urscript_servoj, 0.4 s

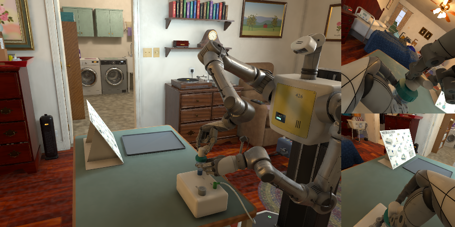R joints 115 26 -106 102 -101 87 -3, 577 -11 204, 42 16 -89, 34 -94 -1, 12, tips 15 30 134, 16 67 136, 7 49 68, -11 47 60. L joints 4 -2 -7 122 -162 54 -118, 579 -3 143, 43 -84 -34, -89 -46 1, 20, tips 14 -24 134, 17 -74 135, 7 -48 67, -11 -47 60. Torso joints 655. Base. Camera 1042 799 658, -35 -89 -31, -93 36 2
servoj([2.0150, 0.4545, -1.8556, 1.7772, -1.7637, 1.5098, -0.0578]) # right
rq_move(226) # right
set_thumb([0.015, 0.030, 0.134]) # right
set_index([0.016, 0.067, 0.136]) # right
set_middle([0.007, 0.049, 0.068]) # right
set_ring([-0.011, 0.047, 0.060]) # right
servoj([0.0693, -0.0330, -0.1299, 2.1281, -2.8325, 0.9446, -2.0628]) # left
rq_move(205) # left
set_thumb([0.014, -0.024, 0.134]) # left
set_index([0.017, -0.074, 0.135]) # left
set_middle([0.007, -0.048, 0.067]) # left
set_ring([-0.011, -0.047, 0.060]) # left
set_torso([0.655])
set_base([0.000, 0.000, 0.0000])

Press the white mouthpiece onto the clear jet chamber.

servoj([2.0012, 0.4117, -1.8516, 1.7002, -1.6873, 1.5777, 0.0148]) # right
rq_move(255) # right
set_thumb([0.021, 0.042, 0.131]) # right
set_index([0.018, 0.055, 0.133]) # right
set_middle([0.007, 0.048, 0.068]) # right
servoj([0.0693, -0.0340, -0.1297, 2.1286, -2.8336, 0.9453, -2.0622]) # left
rq_move(241) # left
set_thumb([0.013, -0.047, 0.128]) # left
set_index([0.020, -0.050, 0.127]) # left
set_base([0.000, 0.000, -0.0001])
